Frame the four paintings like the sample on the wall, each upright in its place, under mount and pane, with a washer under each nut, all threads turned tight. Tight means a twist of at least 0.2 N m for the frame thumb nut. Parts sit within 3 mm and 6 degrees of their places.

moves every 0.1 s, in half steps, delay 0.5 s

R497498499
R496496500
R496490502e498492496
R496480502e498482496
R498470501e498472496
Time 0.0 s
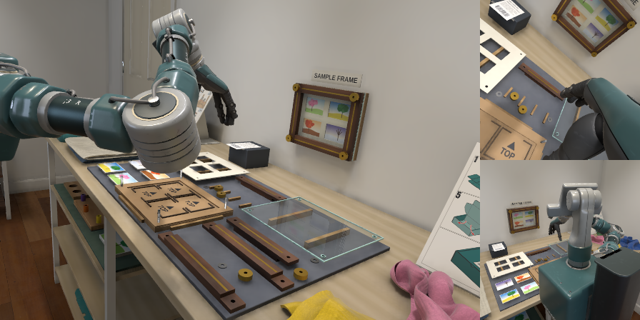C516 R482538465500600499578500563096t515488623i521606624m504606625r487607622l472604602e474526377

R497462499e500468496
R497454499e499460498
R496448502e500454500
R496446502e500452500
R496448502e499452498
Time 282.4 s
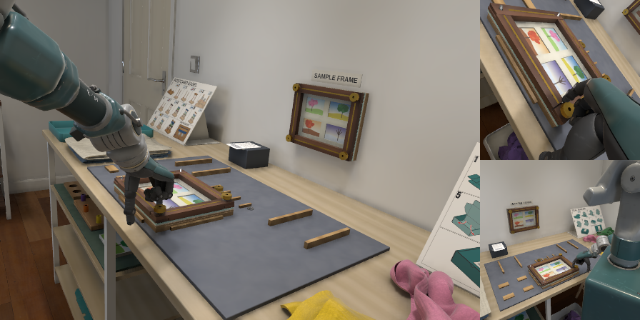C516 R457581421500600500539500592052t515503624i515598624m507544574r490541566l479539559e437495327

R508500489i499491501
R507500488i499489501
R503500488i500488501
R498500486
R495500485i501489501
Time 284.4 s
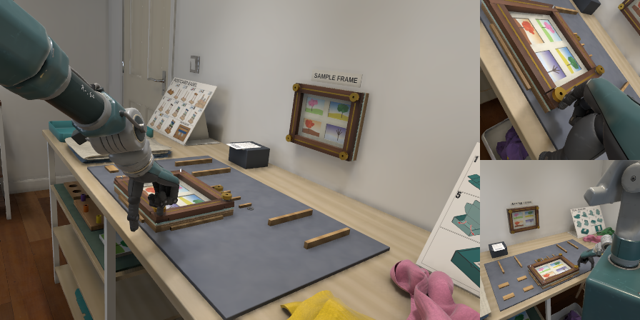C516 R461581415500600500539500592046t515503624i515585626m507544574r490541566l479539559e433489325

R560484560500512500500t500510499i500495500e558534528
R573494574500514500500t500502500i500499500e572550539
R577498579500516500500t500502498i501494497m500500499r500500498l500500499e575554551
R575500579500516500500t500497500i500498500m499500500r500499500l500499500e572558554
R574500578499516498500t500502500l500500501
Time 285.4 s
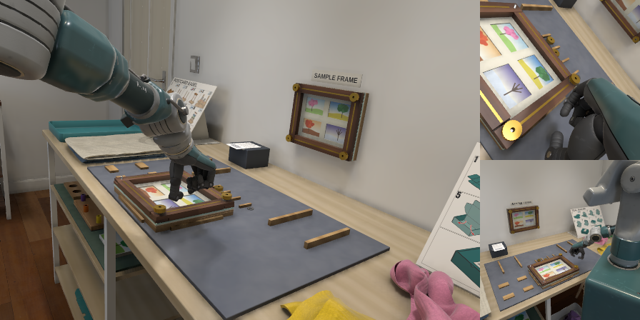C516 R480575430499600500551500586013t517526606i518564606m506544573r490540565l479539559e447496335

R573504574501516497500i499504502
R572508572501516497500
R559526558501512497500
R537556536499508498500
R516568515
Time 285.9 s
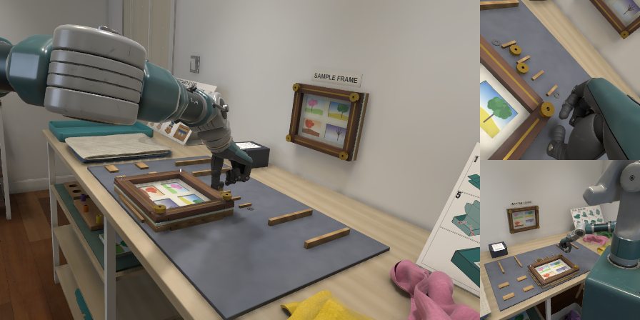C516 R500575450500600500562500578006t518532605i518561606m506544574r490540565l479539559e462509353

R504558503
R499534498
R498514496
R497502499502500499500
R496498500
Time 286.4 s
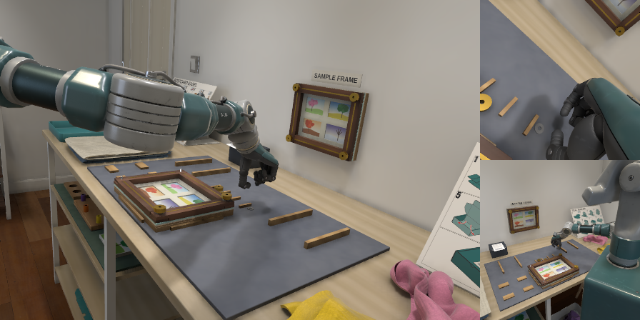C516 R517582466500600500571500571011t517529607i517565608m506544574r490540566l479539560e468521373

hold
R496500500
R496504500
R495508503
R495508503
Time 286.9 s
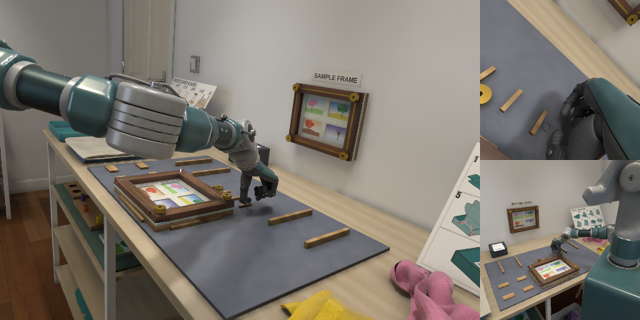C516 R518590466500600500571500571011t517529607i517565608m506544574r490540566l479539560e468523375

R493510503
R493510503
R495510503
R496508502
R497510499
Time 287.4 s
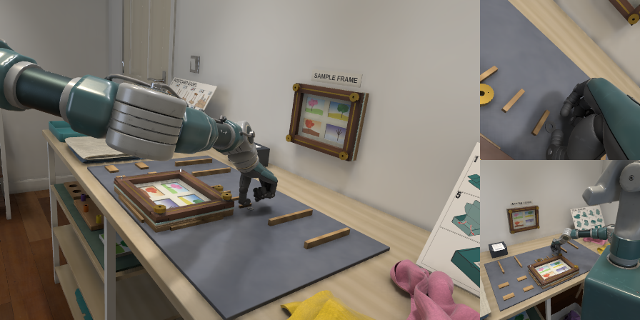C516 R517592467500600500571500570011t517529607i517565608m506544574r490540566l479539560e468524375

R497510499
R497510499
R497508499
R497506499
R497498499
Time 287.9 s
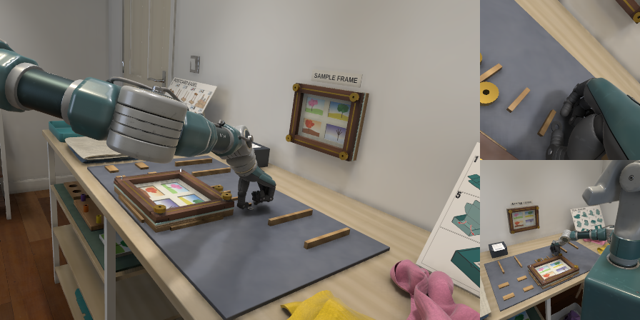C516 R516594467500600500571500571011t517529607i517565608m506544574r490540566l479539560e468525376

Rt500499500
hold
hold
hold
hold
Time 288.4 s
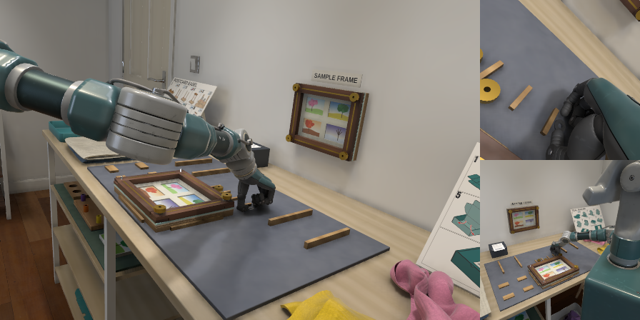C516 R516596467500600501571499571011t517529606i517565607m506544574r490540566l479539560e468526376

Rt500505500i500495500
hold
R497500499
Rt500502500i500495500
hold
Rt500499500i500499500
R495502498t500500499i500498499m500500499r500500499l500500499
Rt501502498i501497498m500500497r500500497l500500497
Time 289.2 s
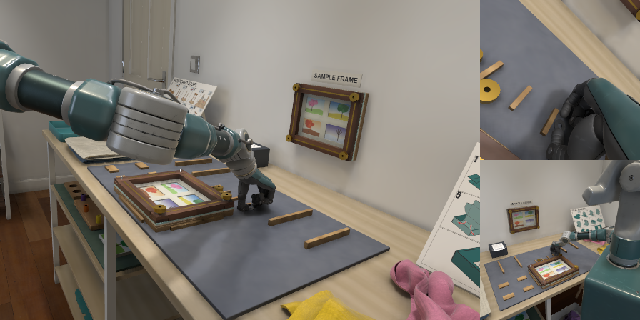C516 R516596467500600500571499571007t517531606i518562608m506544574r490540566l479539560e468525376

Rt501503498i501495498l501500497
Rm500500497r500500497
Rm500500497r500500497l501501498
Rt499503499m500500497l500500498
Rm500500497r500500497l500500498
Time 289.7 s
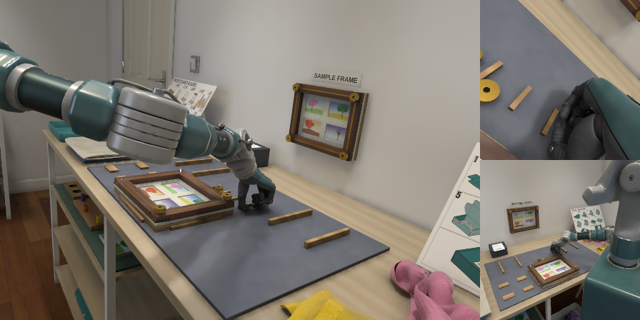C516 R517596467500600500571499571005t517532606i518560608m506544574r490540566l479539559e468525376

R497498499m500500497l500501498
R497490499
R497476499m500501498r500501498l500501499
R497460499
R496442500500498500500
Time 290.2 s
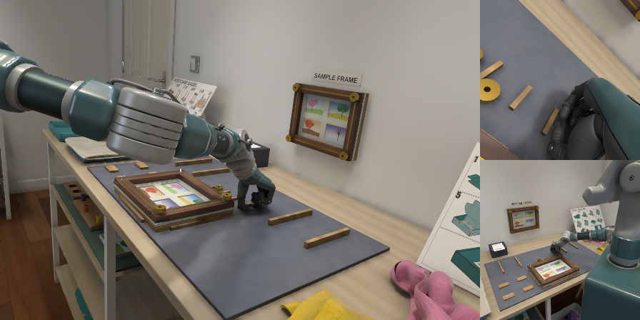C516 R516596467500600501571499570004t518533606i518560608m506544569r490540561l479540555e468525376

R491422500500496500500m500500499r499502499l500501499
R479422501500484500500
R457448503500466500500
R439478507500450500500
R435494507500444500500
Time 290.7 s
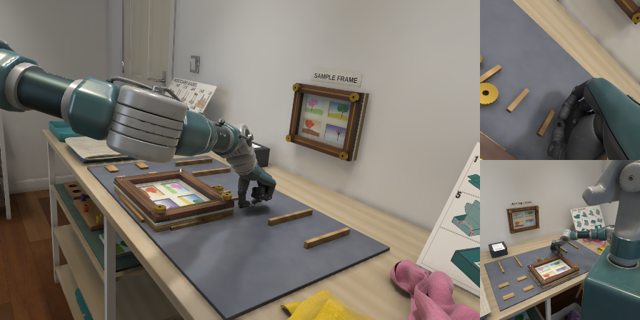C516 R516592467500600500571499570005t517532607i518559608m506545565r490541558l479541553e468524375

R433498508500444500500
R433498508500444500500
R434498505500444500500
R434500505500444500500
R435500507500444500500
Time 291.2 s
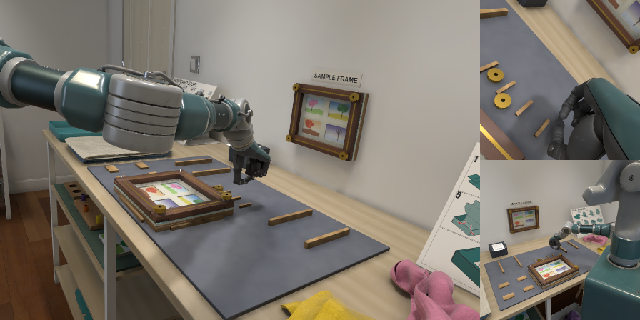C516 R509578468500600500554500584005t517532607i518559608m506545564r490542557l478542552e468520371

R433498508502444499500
R433498508500444500500
R432500506500444500500
R433500508500444500500e505508524
R435500507500444500500
